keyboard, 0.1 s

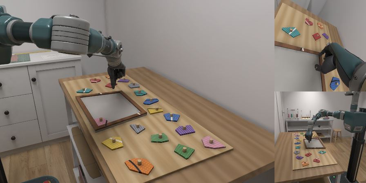R -116 373 1015, -1 100 -1, 5 1 100, 22, tips 15 21 124, 15 73 125, 6 43 74, -10 40 66, -21 39 60. Base. Camera 460, 0 38 93, 100 1 0

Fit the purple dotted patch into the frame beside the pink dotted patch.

> d3 w27 x1
